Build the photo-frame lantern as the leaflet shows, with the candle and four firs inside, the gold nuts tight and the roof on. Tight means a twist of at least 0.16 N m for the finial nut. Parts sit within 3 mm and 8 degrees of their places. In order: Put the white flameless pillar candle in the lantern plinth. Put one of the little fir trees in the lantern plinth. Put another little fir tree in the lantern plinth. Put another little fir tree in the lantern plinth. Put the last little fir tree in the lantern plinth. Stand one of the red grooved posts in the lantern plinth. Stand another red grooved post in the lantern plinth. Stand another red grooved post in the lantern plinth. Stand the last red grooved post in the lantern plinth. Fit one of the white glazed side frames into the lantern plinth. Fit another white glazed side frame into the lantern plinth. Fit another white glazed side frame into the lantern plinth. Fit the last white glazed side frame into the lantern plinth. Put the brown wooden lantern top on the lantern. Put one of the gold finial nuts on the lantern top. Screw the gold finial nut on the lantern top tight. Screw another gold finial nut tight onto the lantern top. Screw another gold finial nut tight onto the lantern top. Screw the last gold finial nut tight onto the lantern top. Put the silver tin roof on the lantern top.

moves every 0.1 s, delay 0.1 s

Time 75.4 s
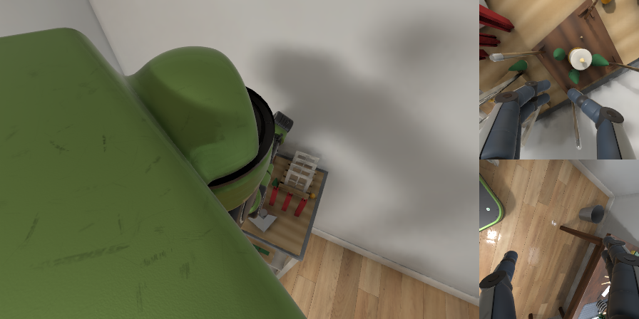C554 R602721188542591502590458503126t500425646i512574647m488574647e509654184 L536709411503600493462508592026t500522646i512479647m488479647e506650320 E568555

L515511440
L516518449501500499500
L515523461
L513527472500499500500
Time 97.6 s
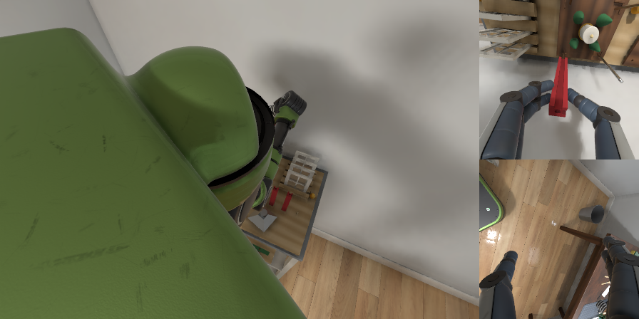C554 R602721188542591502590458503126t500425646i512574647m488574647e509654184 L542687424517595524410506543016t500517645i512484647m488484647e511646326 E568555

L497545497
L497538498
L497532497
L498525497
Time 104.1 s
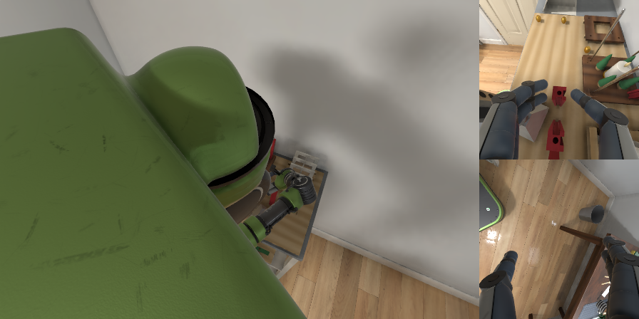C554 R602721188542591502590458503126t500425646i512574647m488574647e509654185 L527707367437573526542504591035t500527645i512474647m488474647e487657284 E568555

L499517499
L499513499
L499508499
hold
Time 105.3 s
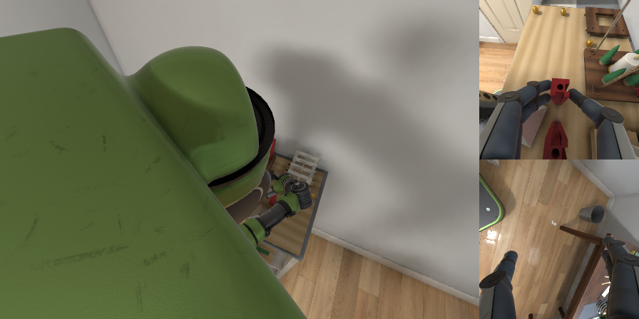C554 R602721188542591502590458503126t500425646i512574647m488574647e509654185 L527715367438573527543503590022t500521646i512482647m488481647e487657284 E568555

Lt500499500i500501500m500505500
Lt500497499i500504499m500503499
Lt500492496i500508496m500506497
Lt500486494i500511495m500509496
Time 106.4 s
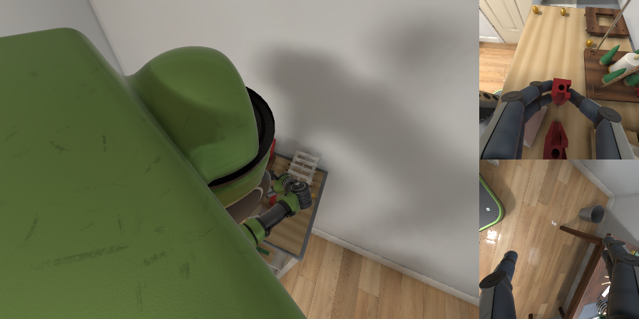C554 R602721188542591502590458503126t500425646i512574647m488574647e509654185 L527715367438573527543503590015t500518645i512485647m488485646e487657284 E568555

L499466500501498496500
L498458501502495491500m500508497
L497454503505487481500t500490496
L495455507506480472500
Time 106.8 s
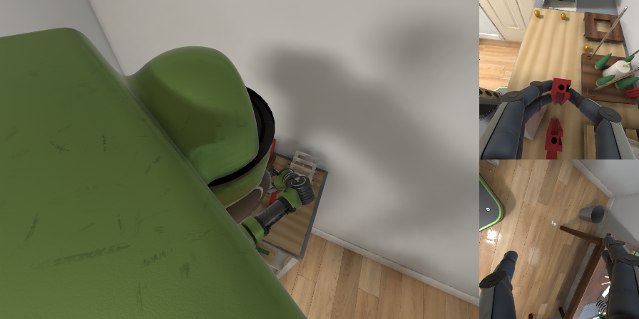C554 R602721188542591502590458503126t500425646i512574647m488574647e509654185 L527705367441576526541500591015t500518645i512485647m488485646e485656283 E568555

L494460510507475466500
L494465514507472463500i500509496
L494471515506470463500t500490497
L493476516506468463500
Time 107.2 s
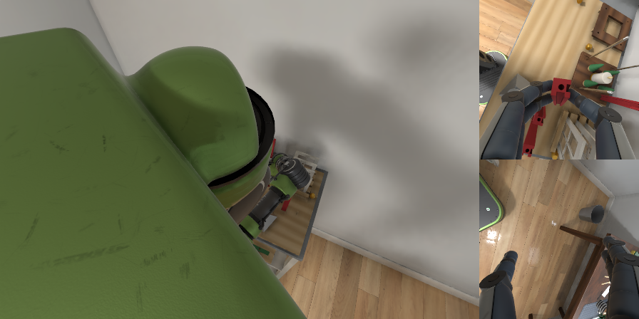C554 R603721188542591502590458503126t500425646i512574647m488574647e509654185 L526693370466592520512483598016t500518645i512485647m488485646e484656280 E568555

L493479517505468464500
L493482518504467464500
L492484519503467464500
L492486519503467464500
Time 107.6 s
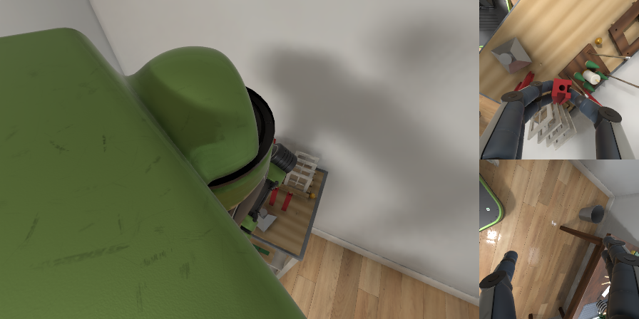C554 R603721188542591502590458503126t500425646i512574647m488574647e509654185 L525687376498598518471482594016t500518645i512486646m488485646e486656279 E568555

L492487519502467465500
L493488519502466465500
L493489520501466465500
L493490520500466465500
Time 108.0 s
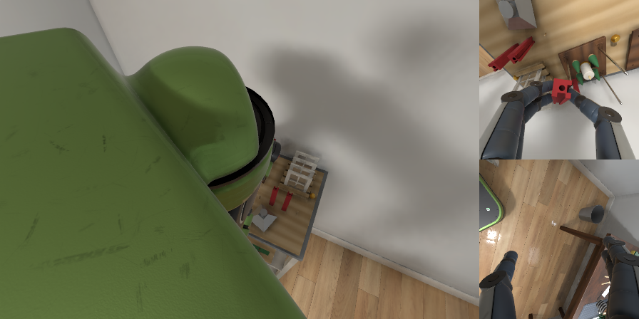C554 R603721188542591502590458503126t500425646i512574647m488574647e509654185 L524683382528593525435499576016t500518645i512486646m488485646e488656278 E568555

L493491520499466465500
L493491521498466465500
L493491521497466465500
L493491521497466465500
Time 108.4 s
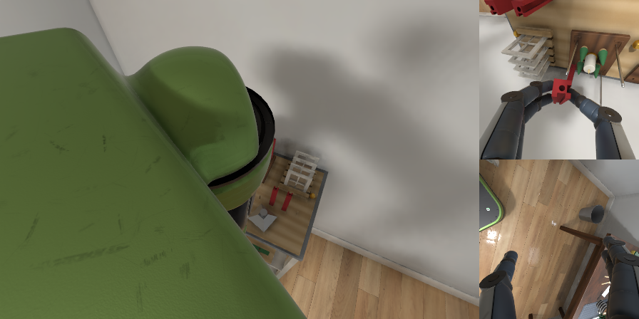C554 R603721188542591502590458503126t500425646i512574647m488574647e509654185 L522680389550578539417529548016t500518645i512486646m488485646e489656279 E568555

L494490521496466465500
L494491521495466465500
L494490522494466465500
L494490522493467465500
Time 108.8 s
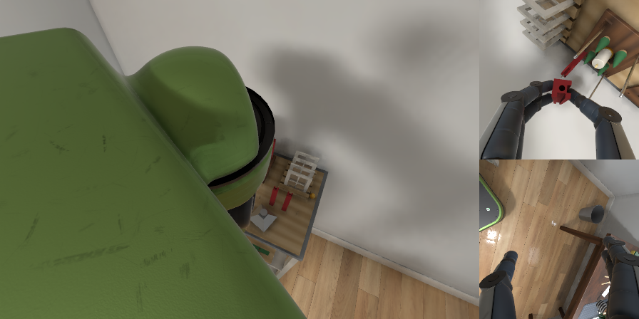C554 R603721188542591502590458503126t500425646i512574647m488574647e509654185 L521677396558559556423562515016t500518645i512486646m488485646e491656280 E568555

L495490523492467465500
L495490523491467465500
L495489524490468465500
L495489524489468464500
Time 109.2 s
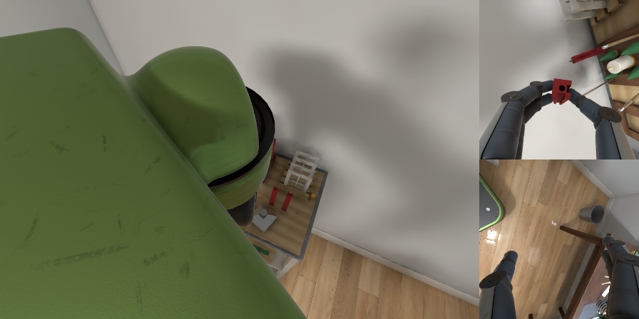C554 R603721188542591502590458503126t500425646i512574647m488574647e509654185 L520673404554542572452586485016t500518645i512486646m488485646e491657283 E568555

L496488525487469464500
L495488525486469465500
L495487525484470465500
L495487526483470465500
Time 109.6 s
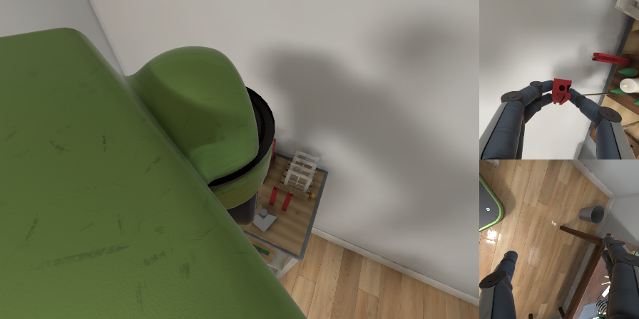C554 R603721188542591502590458503126t500425646i512574647m488574647e509654185 L518670412542534584496593464016t500518645i512486646m488485646e492657288 E568555

L495487527482471465500
L496487527480472466500
L495487527478473466500
L495486527476474466500
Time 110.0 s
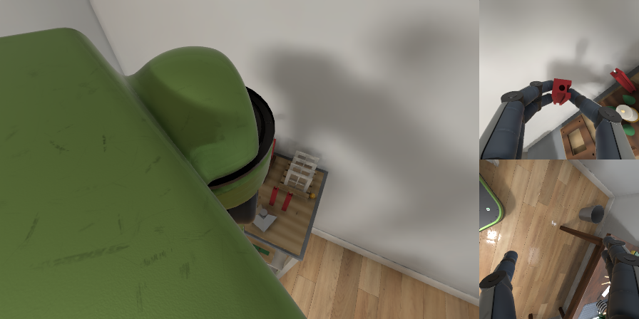C554 R603721188542591502590458503126t500425646i512574647m488574647e509654185 L517666421528539588543577452016t500518645i512486646m488485646e492656297 E568555

L495488528474474467500
L495489528472475468500
L494494528470477470500
L494498526469479472500
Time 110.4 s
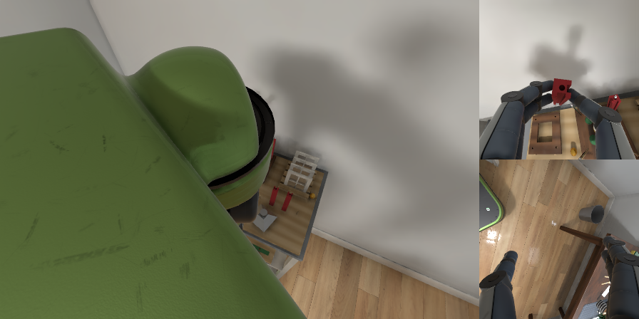C554 R603721188542591502590458503126t500425646i512574647m488574647e509654185 L515663430520554581578541453016t500518645i512486646m488485646e491654310 E568555

L495505520472484477500
L496509514477488483500i500508497
L498508507485493490500
hold
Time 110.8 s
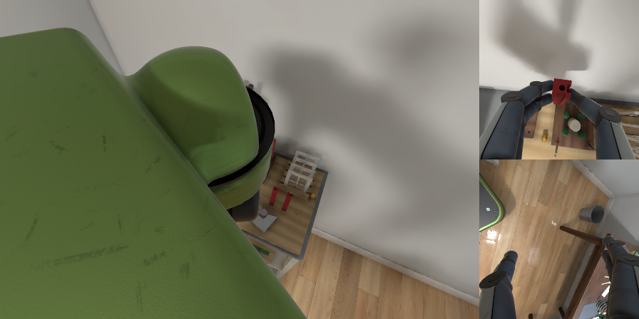C554 R603721188542591502590458503126t500425646i512574647m488574647e509654184 L514665436523572566592507461016t500518645i512486646m488485646e490650323 E568555

hold
hold
hold
hold
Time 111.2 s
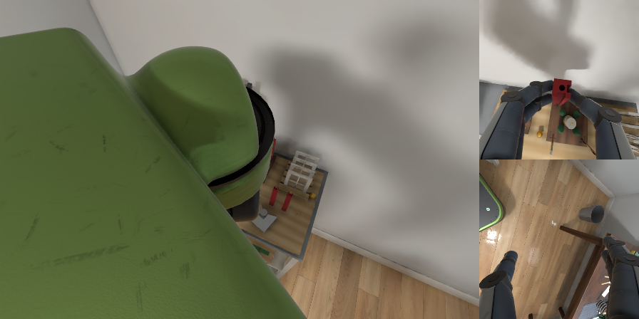C554 R603721188542591502590458503126t500425646i512574647m488574647e509654184 L514666437523574563593503463016t500518645i512485646m488485646e489649326 E568555

L498501499499500499500
L498503499
L498504499499500498500
L499504498499500499500
L499504498
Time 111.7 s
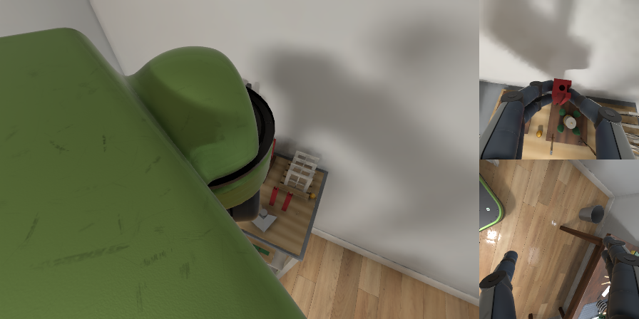C554 R603721188542591502590458503126t500425646i512574647m488574647e509654184 L513667437524574563593502463016t500518645i512485646m488485646e489649326 E568555

L499505498
L499506498
L499507498
L499507498
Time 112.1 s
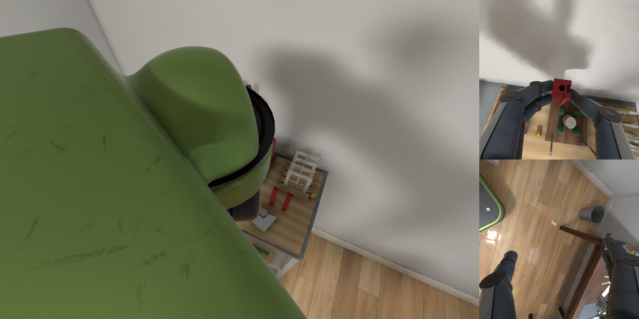C554 R603721188542591502590458503126t500425646i512574647m488574647e509654184 L513669437524575562593501462016t500518645i512485646m488485646e489649326 E568555

L500506498
hold
L500501499
hold
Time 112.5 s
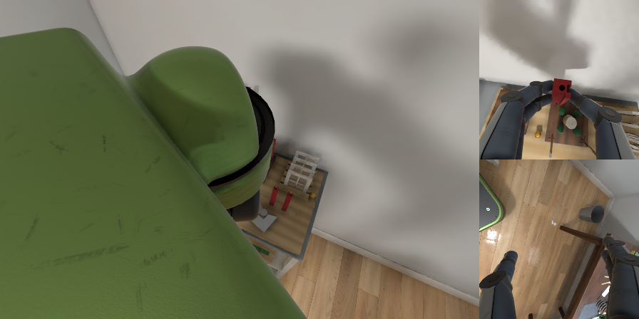C554 R603721188542591502590458503126t500425646i512574647m488574647e509654184 L513671437524575562593501463016t500518645i512485646m488485646e489649325 E568555

hold
L499499498
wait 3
L500498497
hold
hold
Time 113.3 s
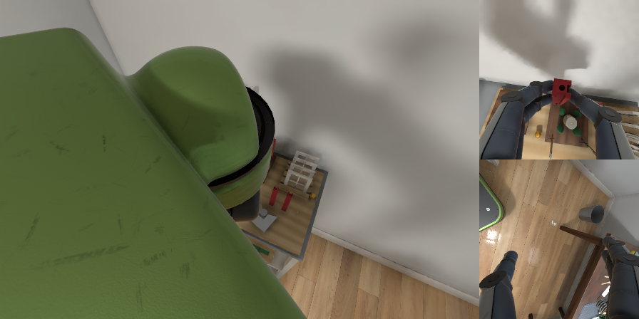C554 R603721188542591502590458503126t500425646i512574647m488574647e509654184 L513672437524575562593501463016t500518645i512485646m488485646e489649325 E568555

hold
hold
L499509498
L499521498
L499537498500501500500
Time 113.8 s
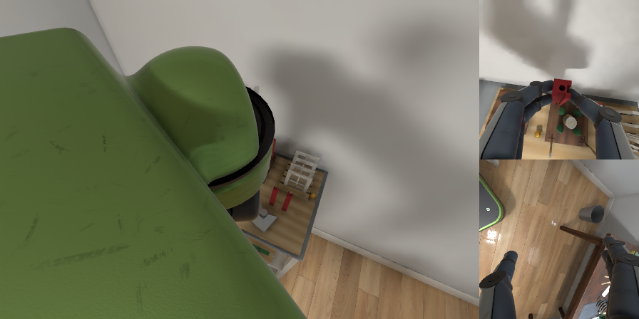C554 R603721188542591502590458503126t500425646i512574647m488574647e509654184 L513672437524575562593501463016t500518645i512486646m488485646e489649325 E568555

L499546499
L499552499500501500500
L499553498500501500500
L500550497
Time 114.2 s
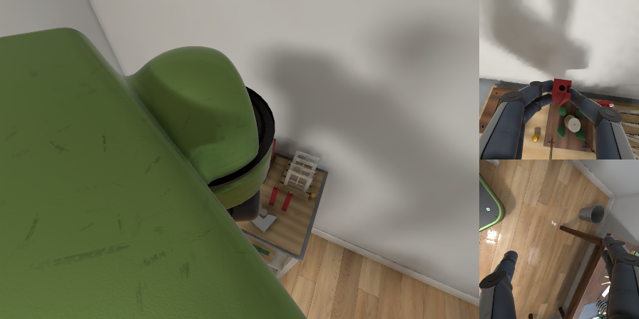C554 R603721188542591502590458503126t500425646i512574647m488574647e509654184 L513685437525575562592501462016t500518645i512485646m488485646e489650323 E568555

L500545496500501500500
L500538496
L500532496
L500526496
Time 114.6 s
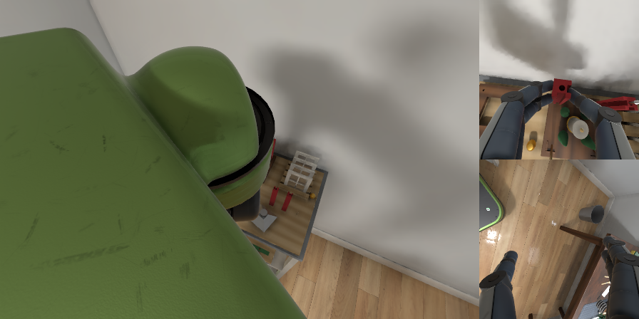C554 R603721188542591502590458503126t500425646i512574647m488574647e509654184 L513700437526575562592501461016t500518645i512485646m488485646e489650323 E568555

L500521496
L500515496
L500510496
L499507497
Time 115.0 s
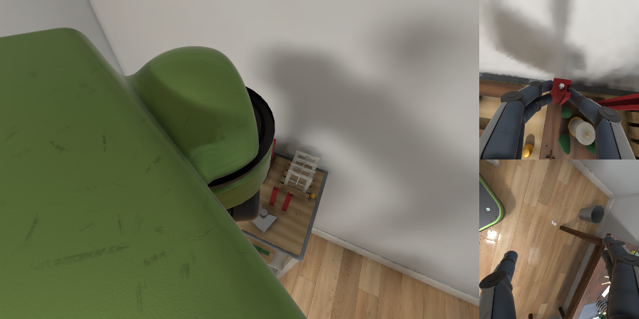C554 R603721187542591502590458503126t500425646i512574647m488574647e509654184 L514708436526574562592501461016t500518645i512485646m488484646e489649324 E568555

L499505498
L499505498
L499504499
hold
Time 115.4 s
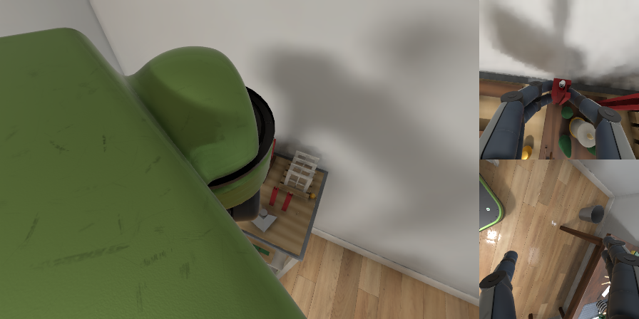C554 R603721188542591502590458503126t500425646i512574647m488574647e509654184 L513710436526575562592501461016t500518645i512485646m488484646e489649325 E568555

hold
hold
hold
Lt500495498i500504499m500504499
Lt500501500i500501500m500500501
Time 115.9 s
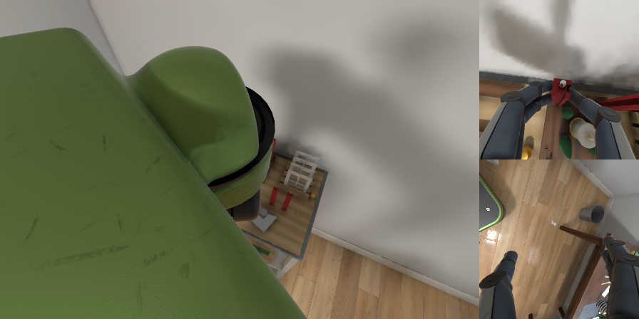C554 R603721188542591502590458503126t500425646i512574647m488574647e509654185 L513710437526574562592501461016t500518645i512485646m488484646e489649326 E568555

Lt500502500i500498500m500498500
Lt500502500i500497500m500497500
Lt500503500i500496500m500496499
Lt500507500i500492500m500493500
Lt500506500i500492500m500493500
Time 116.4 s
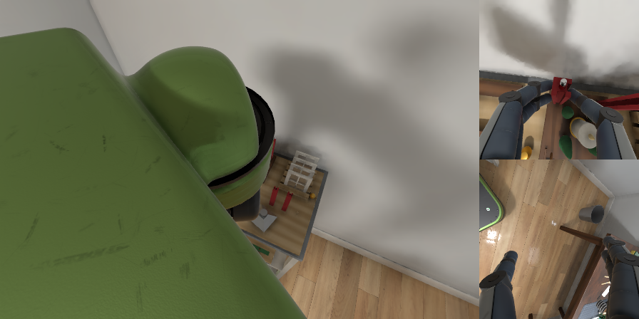C554 R603721188542591502590458503126t500425646i512574647m488574647e509654184 L513711437526575561592501461021t500521645i512482647m488482646e489649326 E568555

hold
hold
hold
hold
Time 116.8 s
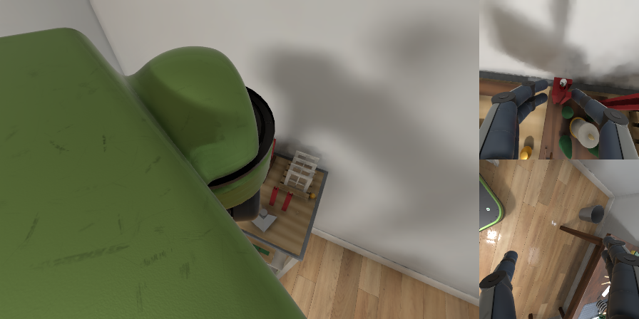C554 R603721188542591502590458503126t500425646i512574647m488574647e509654184 L513711437526575561592501461035t500526645i512475647m488475646e489649326 E568555

hold
L499493499
L499483498
L500470498499503502500
L500458497497508505500
L504453491496516511500
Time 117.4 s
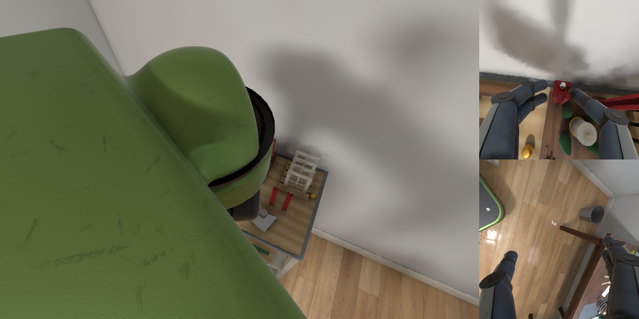C554 R603721188542591502590458503126t500425646i512574647m488574647e509654184 L513707436526575561592501460035t500527645i512475647m488475646e489649325 E568555

L509454481494525518500
L515461469495532524500
L520468460499535529500
L523476455504536531500
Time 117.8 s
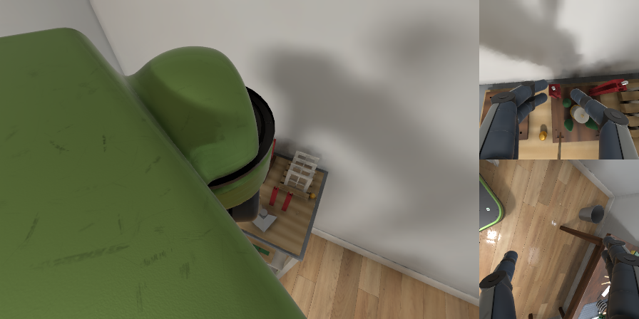C554 R603721188542591502590457503126t500425646i512574647m488574647e509654184 L516694432526582552580512441035t500527645i512474647m488475646e490648327 E568555

L525484452510535532500
L525489451515535531500
L524493451518536529500
L523494452519537527500
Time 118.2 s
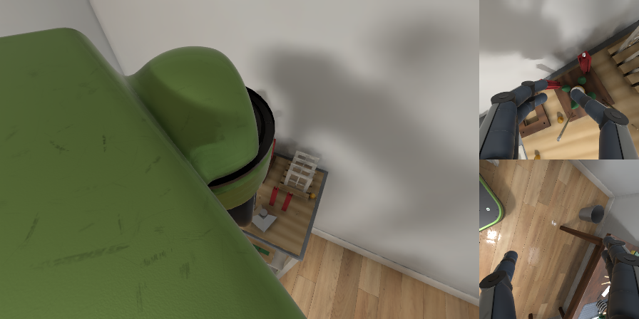C554 R603721188542591502590458503126t500425646i512574647m488574647e509654184 L523688418516585550544540419035t500527645i512474647m488475646e496651320 E568555

L521496453518538525500
L520497453515539525500
L519499454513540526500
L519501454510540527500
